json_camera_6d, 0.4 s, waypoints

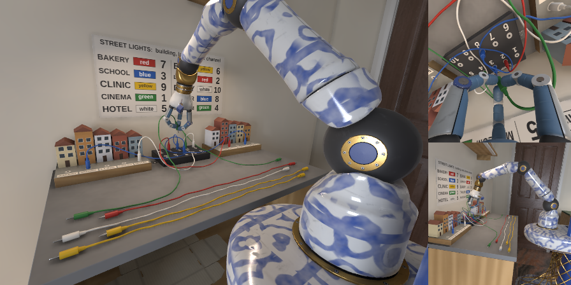R -148 -61 791, -24 85 47, -87 -40 28, 8, tips 0 -12 140, 12 4 132, -11 3 133. Base. Camera 279, 4 -97 -25
{"arm": {"position": [-0.148, -0.061, 0.791], "rotation": [-0.424, 0.345, -0.837, -0.873, -0.401, 0.276], "gripper": 0.008, "thumb": [0.000, -0.012, 0.140], "index": [0.012, 0.004, 0.132], "middle": [-0.011, 0.003, 0.133]}, "base": [0.000, 0.000, 0.000]}

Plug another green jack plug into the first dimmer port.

{"arm": {"position": [-0.225, -0.022, 0.807], "rotation": [-0.599, 0.209, -0.773, -0.724, -0.555, 0.411], "gripper": 0.000, "thumb": [0.000, -0.007, 0.137], "index": [-0.003, -0.001, 0.122], "middle": [0.006, -0.002, 0.120]}, "base": [0.000, 0.000, 0.000]}
